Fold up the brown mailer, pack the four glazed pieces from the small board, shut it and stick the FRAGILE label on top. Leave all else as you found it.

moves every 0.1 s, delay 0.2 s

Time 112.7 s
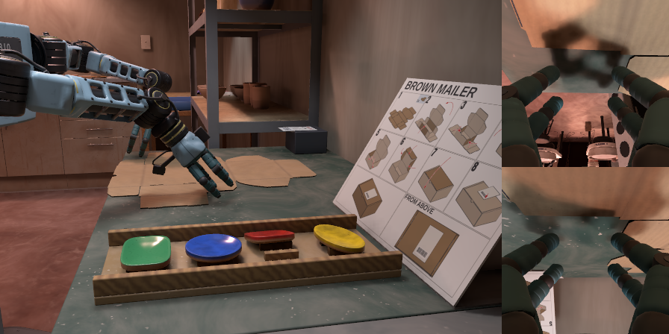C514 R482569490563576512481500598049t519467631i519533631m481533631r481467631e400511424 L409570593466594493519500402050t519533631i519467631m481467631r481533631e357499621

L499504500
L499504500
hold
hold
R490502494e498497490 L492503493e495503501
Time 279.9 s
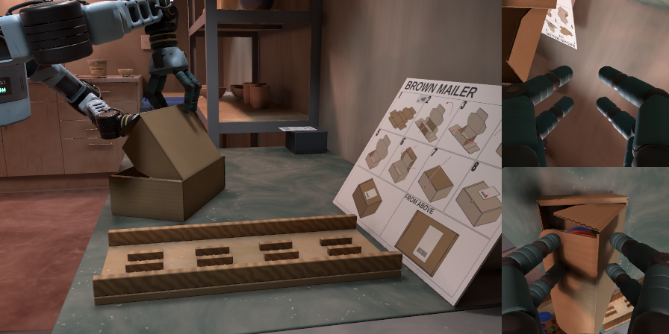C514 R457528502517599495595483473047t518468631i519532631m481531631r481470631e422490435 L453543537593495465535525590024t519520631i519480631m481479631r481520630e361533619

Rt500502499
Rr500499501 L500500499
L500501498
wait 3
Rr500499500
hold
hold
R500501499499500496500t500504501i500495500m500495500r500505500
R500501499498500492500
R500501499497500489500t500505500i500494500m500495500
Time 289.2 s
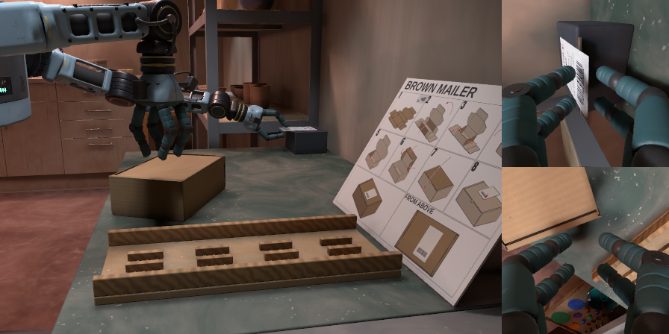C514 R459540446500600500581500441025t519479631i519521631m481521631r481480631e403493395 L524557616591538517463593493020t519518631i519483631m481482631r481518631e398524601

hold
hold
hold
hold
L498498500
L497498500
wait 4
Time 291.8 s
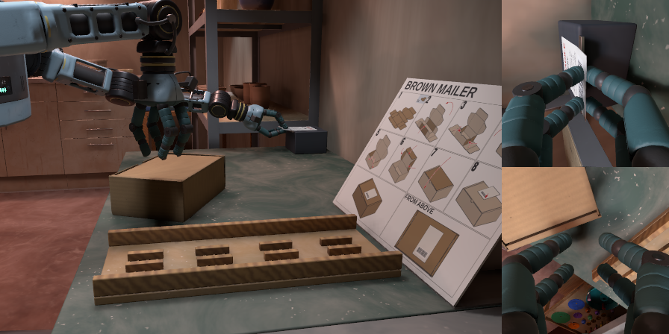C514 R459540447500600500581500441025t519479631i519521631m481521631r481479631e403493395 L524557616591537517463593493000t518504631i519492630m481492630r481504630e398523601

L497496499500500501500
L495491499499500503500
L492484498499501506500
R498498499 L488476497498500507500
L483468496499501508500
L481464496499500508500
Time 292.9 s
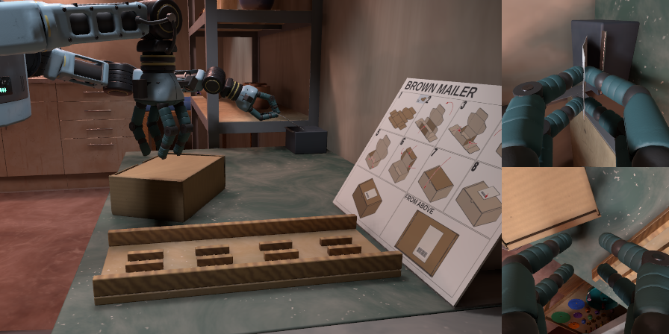C514 R459540447500600500581500441025t519479631i519521631m481521631r481479631e403493395 L516542615586548515452587491000t518504630i519493630m481493630r481504630e392516611

L461488439500506500500
L464495432500507500500
L466498428499507500500
R499499500 L466499428499507500500
L466499427500507500500
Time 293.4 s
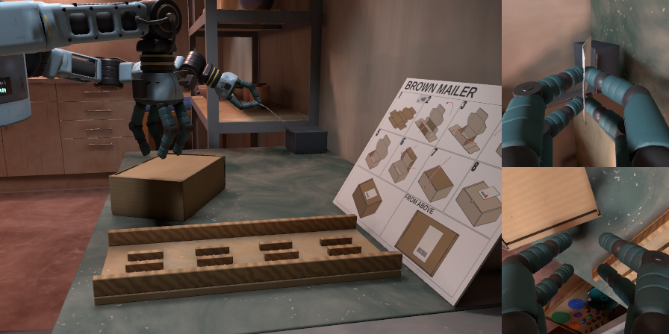C514 R459540447500600500581500441025t519479631i519521631m481521631r481479631e403493395 L501534597586550511451587494000t518504630i519493630m481493630r481504630e382514619

L466500427500507500500e508506493
L467499427500508500500
L467500427499508500500
R499499500 L467499427499508500500
R499500500500505500500 L466500426499507500500
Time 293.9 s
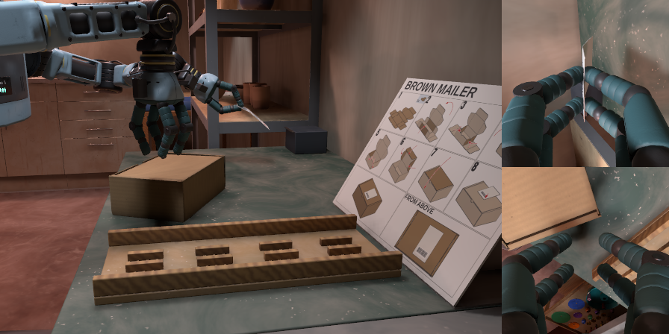C514 R459539447500600500581500441025t519479631i519521631m481521631r481479631e403493395 L488534569587550503450587499000t518504630i519493630m481493630r481504630e383516617

R499501499500515500500 L467499427500507500500
R499502499500524500500 L467499428500507500500e527512471
R499501499500530499500 L467499428500507500500e528511468
R499500499500532499500 L466499428500508500500e529510462
R499500500500533499500 L466499428500508500500e529510456
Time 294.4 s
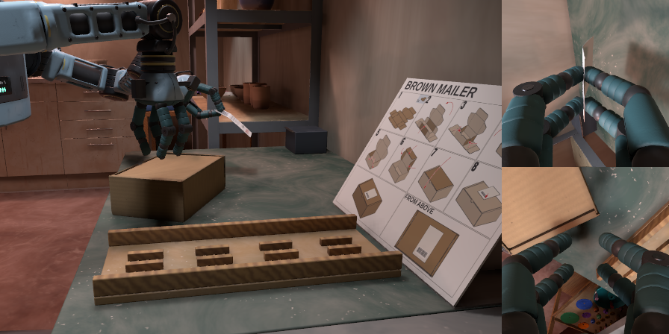C514 R459540446500600500573500432025t519479631i519521631m481521631r481479631e403493395 L476534540586550495450587503000t518504630i519493630m481493630r481504630e392522609

R500500500500533500500 L466499428500508500500e527511453
R500500500501533500500 L466499428500507500500e526509449
R500499500501533500500 L466499429499507500500e524507446
R499499499500533500500 L466499429499507500500
R499499499500533500500 L467499429500508500500
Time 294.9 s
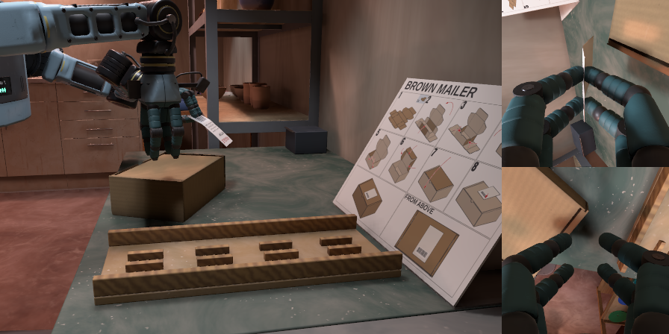C514 R459540446500600500538500407025t519479631i519521631m481521631r481479631e403493395 L464534512586550486451587508000t518504630i519493630m481493630r481504630e403526592

R499499500500533500500 L466500429500508500500
R499499500500527500500 L472499441500506500500
R499499501500518500500 L480499461
hold
hold
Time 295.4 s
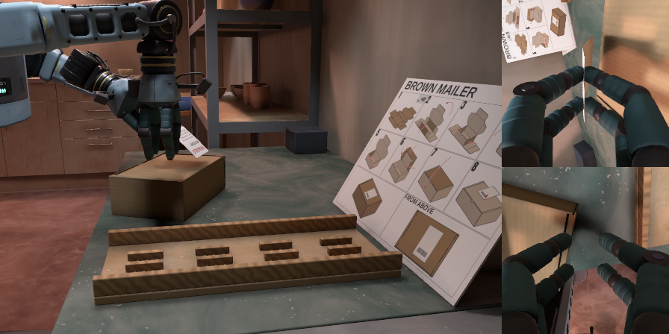C514 R460540446500600500495500400025t519479631i519521631m481521631r481479631e403493395 L451534484584550478452587513000t518504630i519493630m481493630r481504630e410528569

L498500500499501500500
hold
Lt500491495i500519490m500518490r500485492
hold
R500500508 L500503501
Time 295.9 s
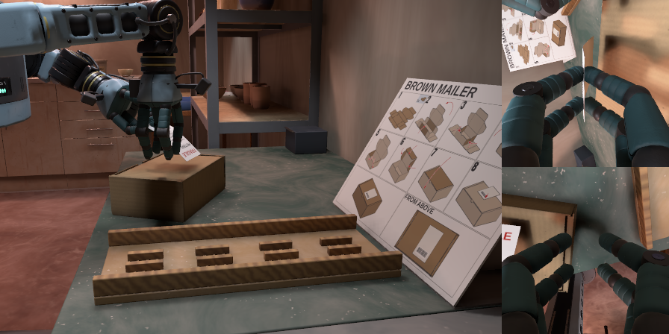C514 R460540446500600500487500401025t519479631i519521631m481521631r481479631e403493395 L449534479583550477452587513000t518504630i519493630m481493630r481504630e410528565

R502501522 L501508501e499501503
R504502536 L501513501e499501503
R505503544 L500515501
R506504547 L498515502501500501500
R506504548 L495514502501500502500
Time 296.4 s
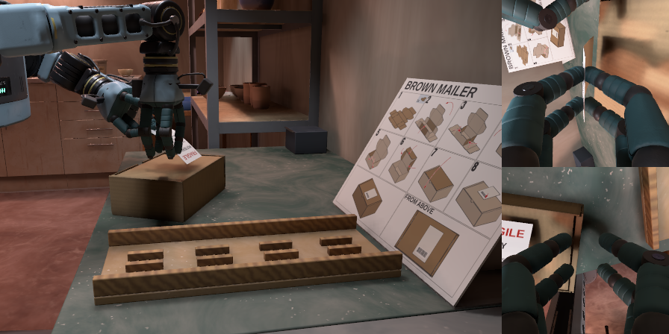C514 R460540450500600500487500401025t519479631i519521631m481521631r481479631e405493398 L449536479583550477452587513000t518504630i519493630m481493630r481504630e410528566

R505504548 L492514502501500504500
R504505547500500499500 L490514503501500505500
R501508540 L490514503502500506500
R497513530e510503519 L490515503502500507500
R493517519e504504508 L491516503502500507500
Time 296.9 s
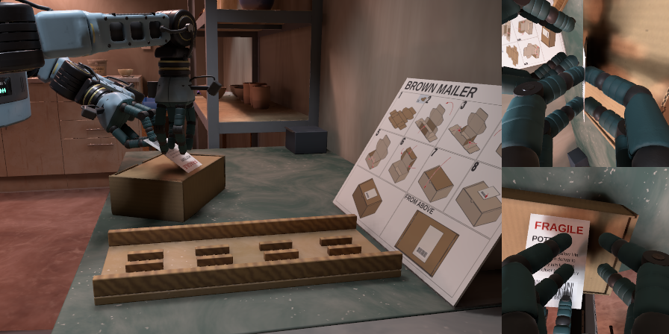C514 R463542468499600500487500401025t519479631i519521631m481521631r481479631e414494410 L448542480582553477449585514000t518504630i519493630m481493630r481504630e409530566

R491520510 L491516502502500507500
R491519505 L492513502
R494516502 L495508502501500503500
R496512501
R498510501
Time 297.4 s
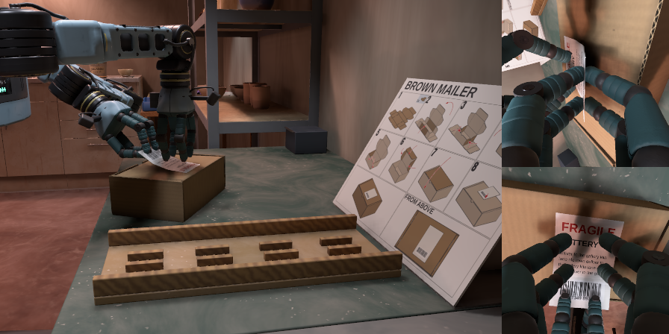C514 R461549476500600500487500401025t519479631i519521631m481521631r481479631e416495415 L444548481577560479442580516000t518504630i519493630m481493630r481504630e407532566

R499509501 L499500501
R499509501
R499509500r500499501
hold
hold
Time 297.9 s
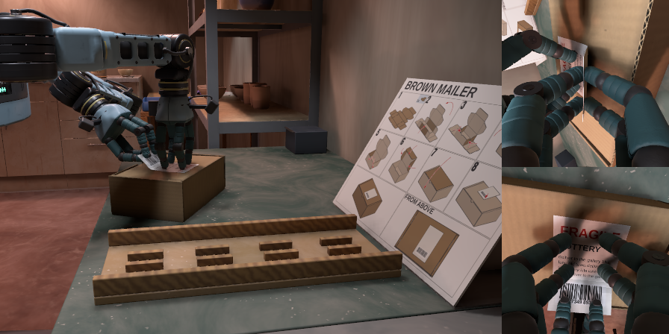C514 R460552477500600500487500401025t519479631i519521631m481521631r481480630e416497414 L444550481576562479441579516000t519505630i519493630m481493630r481504630e407533567

Rt500499500
hold
Rr500498502
hold
Ri500501501m500501501 Lt500507501i500497499m500497499r500505501
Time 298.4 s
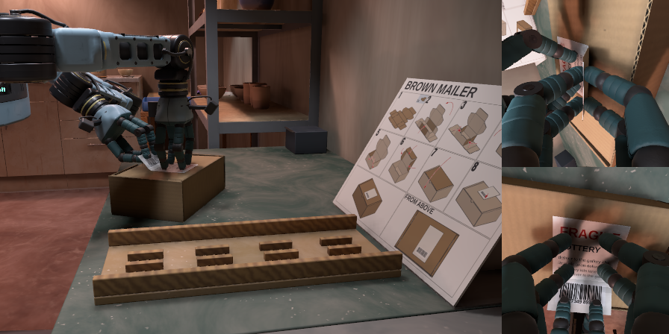C514 R460553477500600500487500401025t518479631i519521631m481521631r481480630e416497414 L444550481576562479440579517000t519505630i519493630m481493630r481504630e407533567

hold
Lt500507500r500505501
Lt500505500m500497500r500505501
Rr500497501 Lt500500499i500496500m500496500r500502500
Lt500494498i500496500m500496500r500499499
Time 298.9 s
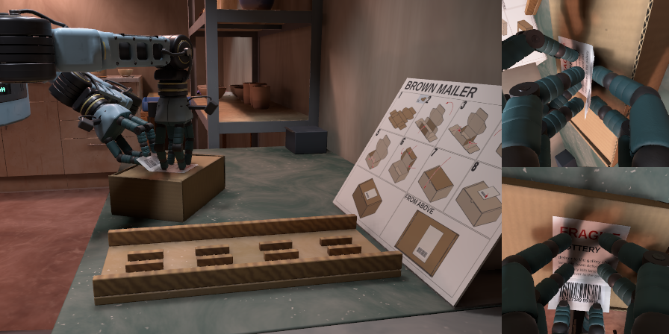C514 R460553477501600500487500401025t518479631i519521631m481521631r481480631e416497414 L444550481576561479441579516006t519513631i519491629m481491629r481511632e407533567

Lt500491498i500496500m500495500r500495498
Rt500499501
Ri500502502
hold
Lt500501501i500494501m500494501r500498500
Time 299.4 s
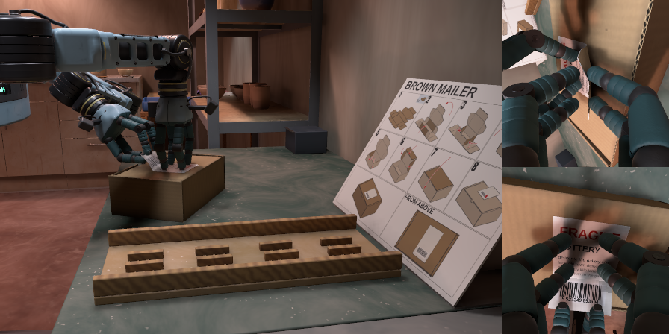C514 R460553477501600500487500401025t518479631i519521631m481521631r481480631e416497414 L444550481576561479441579516006t519509630i519487629m481485629r481511632e407533567

Rr500497500 Lr500497500
Rr500496500 Lt500502501i500494501m500494501r500496499
Li500494500m500494500r500494498
Li500495500m500495500r500494497
R500504500t501486500i500516501m500513500r500486500 Lt500500499i500495500m500496500
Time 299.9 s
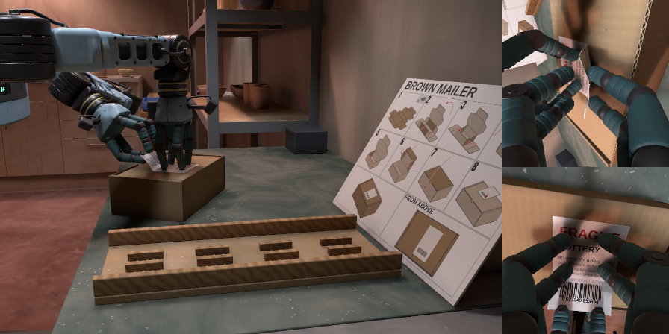C514 R460553477501600500487500401025t518479631i519520631m481521631r481478631e416497414 L444549481576561479441579516013t519510631i519481630m481479630r481510632e407533567

R500500500t501477499i500525500m500522499r500479499
R500490500t500475498i500528499m500524498r500478498
R499476499i500526499r500489499
R496465489500497500500t499500500i500512499m500502500r500501500 L498498500501500504500
R491462471500491500500t500506501i500497500m500496501 L499497500503500511500
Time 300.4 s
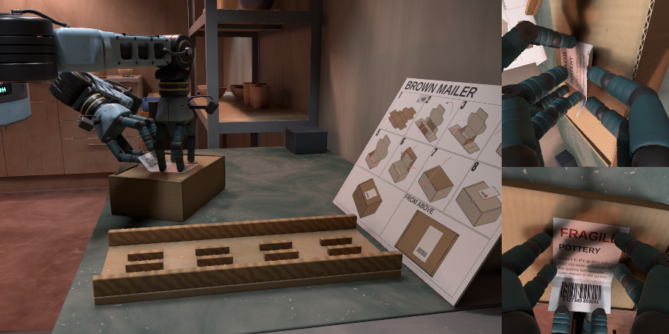C514 R461552477500600500487500401068t519457630i519541631m481541631r481458631e416497414 L444549481576561479441579516018t519509630i519475630m481475630r481507631e407533567

R487467451500485500500t500507501i500491500m500494501e478488464 L500497499505500518500
R484475435500481501500e468492453 L501497499506500522500
R482480427500479501500i500495500r500502500e462494451 L500498499507500524500
R481482424500478501500 L499499499507500525500
R480483423500477501500 L499500500507500525500
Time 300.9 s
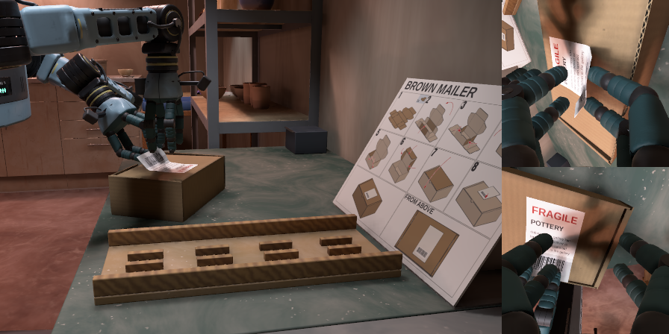C514 R457539462501600500502500400063t519461631i519540631m481539631r481461631e411493405 L444549481564575482428566520018t518509630i519475630m481475630r481505630e408532564

R480483422499477500500 L499501500507500525500e506485481
R483486435499481500500 L499501500507500525500t500499501r500507503e507480484
R488491458 L499501500507500525500r500508503e509474485
R493495480499494501500 L500501501507500525500e509472484
R497498493 L500502501506500525500r500507502e508473484
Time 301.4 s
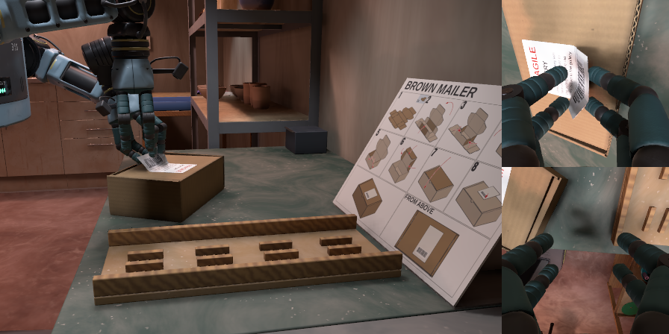C514 R451533433501600501530500405061t519461631i519539631m481538631r481462631e393493387 L444550480535593491410536525018t518509631i519475630m481475630r481507631e410527556

L501502501506500524500t500499498r500505501e506474482
L500502501506500524500r500501500e504475480
L500503501505500520500r500497499e503477482
L499504501503500513500t500498498r500494498
L499505501t500498499i500500501e501491497
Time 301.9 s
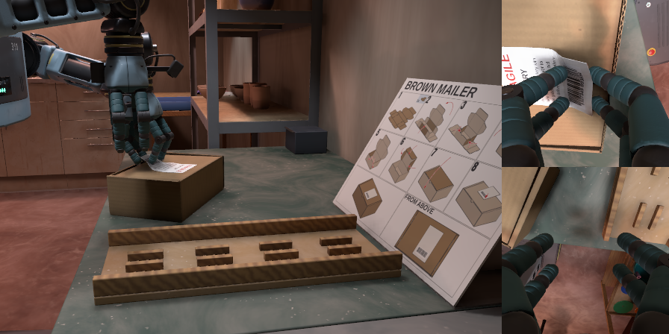C514 R450533430500600500533500406061t519461631i519539631m481538631r481462631e390493385 L443551481502600500404502527018t519509630i519475630m481475630r481513632e413517550

L498506501t500499500r500497499e501495501
L498505502t500501502r500500501e502495502
L499504502500500500500t500500502
Lt500499502i500500499r500501501
Lt500499502m500499501r500501500
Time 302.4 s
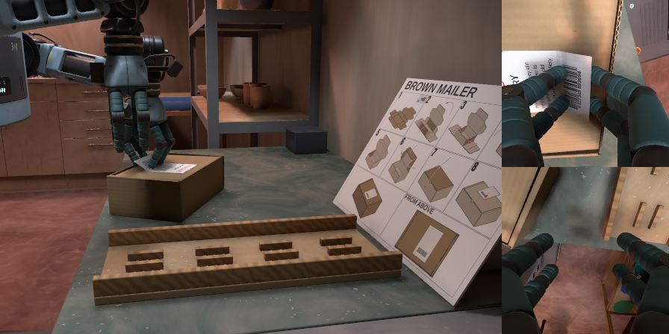C514 R450533430500600500533500406061t519461631i519539631m481538631r481462631e390493385 L443552481494600501404494527018t519509631i519474631m481474630r481509631e414513548

Lt500499500
Lt500498498i500501500m500500501r500501499
Lt500500498m500501501
L499503501t500505499r500503499
Lt500505499m500502501
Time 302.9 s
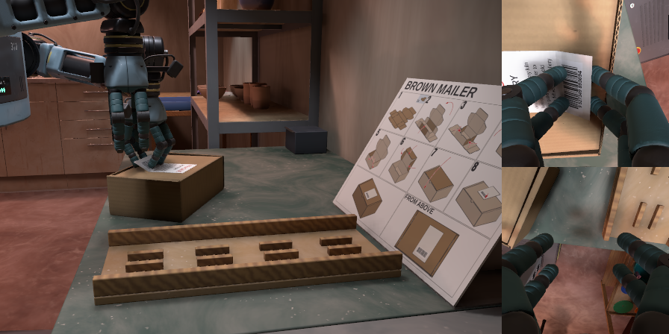C514 R450533430500600500533500406061t519461631i519539631m481538631r481462631e390493385 L443553481494600501404494527018t519509632i519474630m481475630r481510631e414512548

Lt500505499i500499500r500504500
Lt500507500r500506501
Lt500510502m500499501r500506501
Lt500513503m500497501r500506501
Lt500512502m500496501r500506501
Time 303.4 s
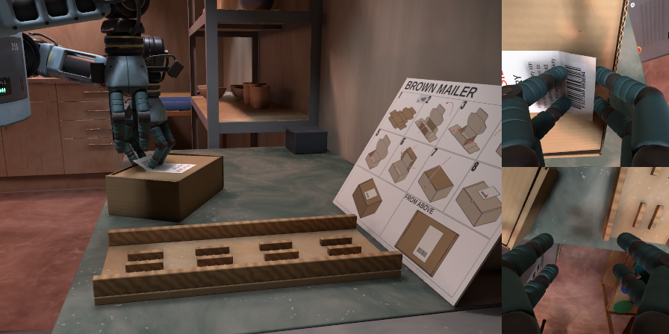C514 R450533430500600500533500406061t519461631i519539631m481538631r481462631e390493385 L443553481494600502404494527025t519516630i519475630m481476630r481515631e414512548

Lt500510501m500495501r500506501
Lt500505500m500494501r500506501
Lm500493501r500506500
Lr500505500
Lm500493501
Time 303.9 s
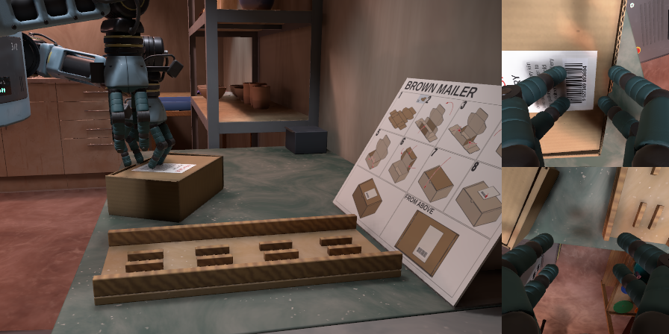C514 R450533430500600500533500406061t519461631i519539631m481538631r481462631e390493385 L443553481494600502404494527040t519530633i519474630m481475630r481523633e414512548

Lr500502500
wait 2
L500496501e501494500
L499490501e503486500
L495486502m500501500e504482505
L489485504500501500500t500499499m500503500e504483509
